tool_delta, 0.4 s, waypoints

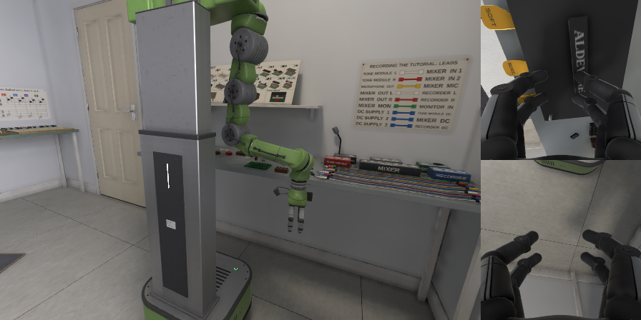R 223 447 781, 0 100 0, 23 0 97, 60, tips 18 -38 147, 18 38 147, -18 38 147, -18 -38 147. L -479 217 1512, 1 100 0, 59 0 81, 36, tips 19 26 146, 18 -26 147, -18 -26 146, -18 25 146. Base. Camera 1107, 1 24 97, 100 -2 0

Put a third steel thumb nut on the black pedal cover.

R500500500500500500500t500500500i500500500m500500500r500500500 L364593505499516532501t500500500i500500500m500500500r500499500 B500500500
